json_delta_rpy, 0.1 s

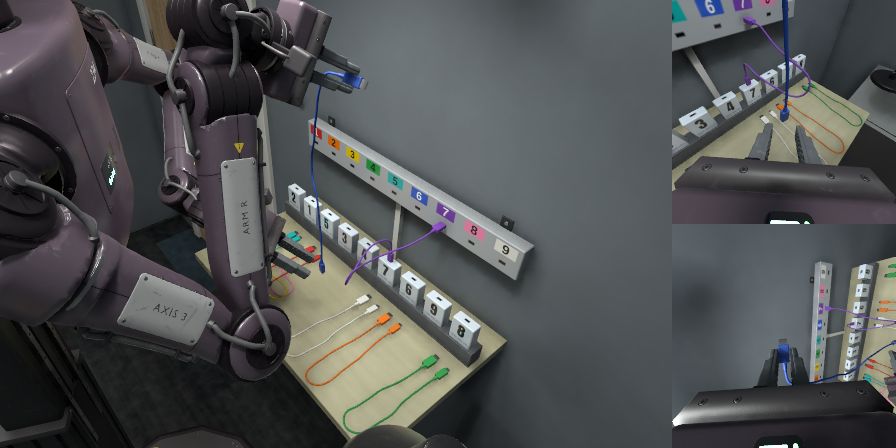R 452 13 545, 80 31 -51, -44 -27 -86, 15. L 393 75 151, 76 -32 -57, -41 -91 -4, 32. Base. Camera 283 -579 796, 20 75 -63, 97 -25 0

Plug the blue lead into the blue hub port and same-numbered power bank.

{"right": {"grip": 0.00}, "left": {"position": {"x": 6.4, "y": -3.0, "z": 1.2}}}
